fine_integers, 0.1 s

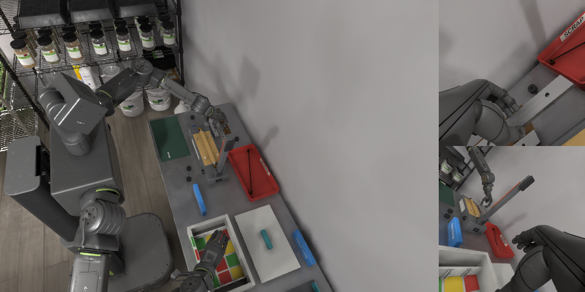R 365 -340 1041, 31 33 -89, 61 65 45, 81, tips 13 -11 103, 18 89 104, 3 89 105, -11 90 102, -24 88 86. L 612 232 940, 2 0 -100, -100 1 -2, 20, tips 12 -23 104, 20 -55 105, 5 -55 105, -9 -36 47, -18 -35 43. Base. Camera 232 -575 1978, 26 54 -80, 93 -35 7
36520,-33968,104140,10613,27019,6417,8060,1299,-1065,10316,1820,8936,10408,312,8922,10540,-1084,9025,10213,-2356,8764,8588,61186,23225,93976,-22019,22143,-209,1957,1195,-2278,10446,1972,-5479,10525,507,-5510,10496,-885,-3564,4676,-1828,-3524,4279,0,0,0

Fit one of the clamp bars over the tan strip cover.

36510,-33961,104148,10616,27016,6422,8060,1310,-1030,10357,1815,8942,10405,317,8942,10537,-1079,9045,10207,-2347,8784,8598,58208,19073,95928,-22036,22205,-153,503,1398,-3577,10098,1891,-4887,10368,492,-4994,10301,-860,-3545,4684,-1794,-3521,4280,1,5,0
